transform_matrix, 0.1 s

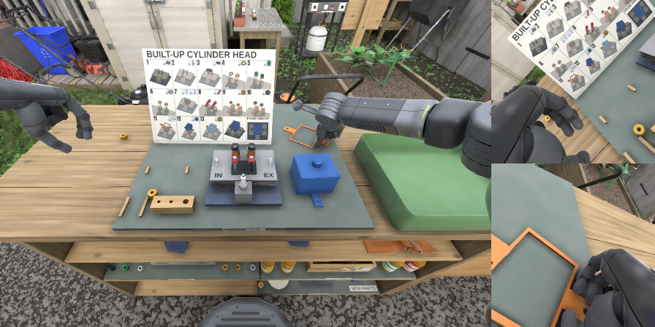R 627 -272 9, 0 -1 -100, 85 -53 0, 11, tips 18 28 107, 18 65 108, 7 43 69, -10 41 61, -21 40 55. L 370 332 242, 0 0 -100, -97 26 0, 25, tips 15 -26 124, 24 -67 125, 7 -67 126, -10 -40 66, -22 -39 60. Base. Head 0 45. Camera 72 -1 495, 68 0 -73, 0 -100 0
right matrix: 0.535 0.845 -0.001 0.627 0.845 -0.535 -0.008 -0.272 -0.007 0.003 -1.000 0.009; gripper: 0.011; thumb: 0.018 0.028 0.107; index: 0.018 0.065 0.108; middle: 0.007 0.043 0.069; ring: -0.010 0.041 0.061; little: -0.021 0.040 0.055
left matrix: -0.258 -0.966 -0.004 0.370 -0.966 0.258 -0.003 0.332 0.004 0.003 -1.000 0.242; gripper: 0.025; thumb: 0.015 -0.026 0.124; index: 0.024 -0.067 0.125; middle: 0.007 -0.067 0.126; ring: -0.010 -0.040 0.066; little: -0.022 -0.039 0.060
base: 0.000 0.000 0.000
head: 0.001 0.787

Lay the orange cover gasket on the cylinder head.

right matrix: 0.535 0.845 0.000 0.627 0.845 -0.535 -0.007 -0.272 -0.005 0.004 -1.000 0.011; gripper: 0.000; thumb: 0.018 0.035 0.103; index: 0.019 0.056 0.104; middle: 0.007 0.044 0.067; ring: -0.010 0.041 0.060; little: -0.021 0.040 0.054
left matrix: -0.258 -0.966 -0.004 0.370 -0.966 0.258 -0.004 0.332 0.005 0.003 -1.000 0.242; gripper: 0.026; middle: 0.006 -0.066 0.125; little: -0.021 -0.039 0.059
